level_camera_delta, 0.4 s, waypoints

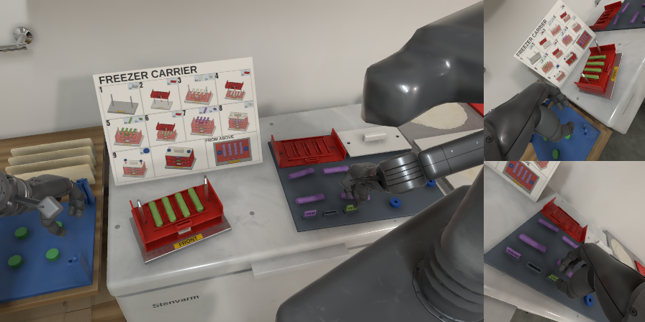R 279 723 619, 0 100 1, -16 -1 99, 14, tips 15 32 124, 23 61 125, 6 62 125, -10 40 66, -22 39 60. L -332 589 448, 0 100 0, -24 0 -97, 31, tips 15 -24 124, 23 -70 125, 6 -70 125, -10 -40 66, -21 -39 60. Base. Camera 782, 0 69 72, 100 0 0

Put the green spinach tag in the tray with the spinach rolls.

R502520500500500500501t500500500i500500500m500500500r500500500l500500500 L500500500500500500501t500500500i500500500m500500500r500501499l500500500 B500500500
